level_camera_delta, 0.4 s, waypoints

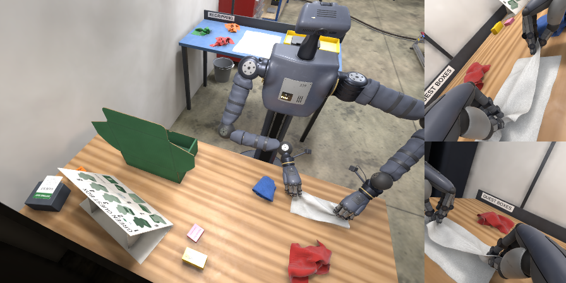R 430 918 458, 27 85 -44, -12 -43 -90, 0, tips 15 46 123, 23 53 127, 2 47 125, -12 47 122, -27 49 110. L 593 924 375, -13 99 -8, 84 15 53, 0, tips 15 -39 125, 21 -52 126, 2 -50 127, -13 -47 122, -28 -49 109. Base. Camera 962, 2 76 65, 100 -2 0

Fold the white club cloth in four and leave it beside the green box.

R504509508496503505500t504531482i496475488m503490494r500501500l500500500 L502504501507500489500t505461479i498523489m503513492l500500500 B500500500
